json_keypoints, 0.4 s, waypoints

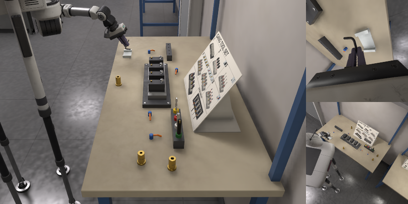R 656 96 936, 50 -14 -86, -66 59 -48, 5. Base. Camera 122 -1378 1610, 35 74 -57, 90 -44 0
{"arm": {"points": [596.5, 113.0, 1038.4, 664.5, 89.0, 941.7, 647.9, 103.9, 929.6]}, "base": [0.0, 0.0, 0.000]}

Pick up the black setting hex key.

{"arm": {"points": [610.7, 20.7, 1082.2, 683.1, 13.4, 986.3, 676.4, 31.7, 981.9]}, "base": [0.0, -0.2, 0.000]}
